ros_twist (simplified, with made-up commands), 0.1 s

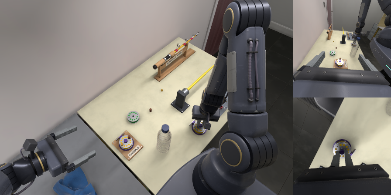R 239 -363 46, 0 0 -100, 81 59 0, 15. L 456 87 277, -8 -93 -35, -100 8 2, 110. Base. Camera 122 108 882, 41 -40 -82, -73 -69 -2

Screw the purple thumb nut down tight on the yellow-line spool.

right_twist: {linear: {x: -0.009, y: 0.001, z: 0.000}, angular: {x: 0.00, y: 0.00, z: -2.07}}
right_gripper: {position: 0.007}
left_twist: {linear: {x: 0.000, y: 0.000, z: 0.000}, angular: {x: 0.00, y: 0.00, z: 0.00}}
left_gripper: {position: 0.110}
cmd_vel: {linear: {x: 0.000, y: 0.000}, angular: {z: 0.00}}
